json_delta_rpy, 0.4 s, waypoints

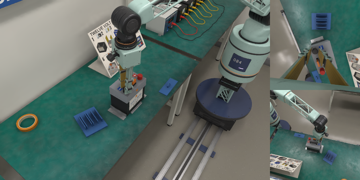R 1000 -365 199, 0 0 -100, -45 -89 0, 35. Base. Camera 1580 75 932, -58 -38 -72, -58 81 3

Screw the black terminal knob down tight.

{"arm": {"position": {"x": -0.3, "y": -0.2, "z": -0.7}, "rotation": {"roll": 0.0, "pitch": 0.0, "yaw": 38.5}}, "base": {"forward": 0.1, "left": 0.0, "turn_left": 0.0}}
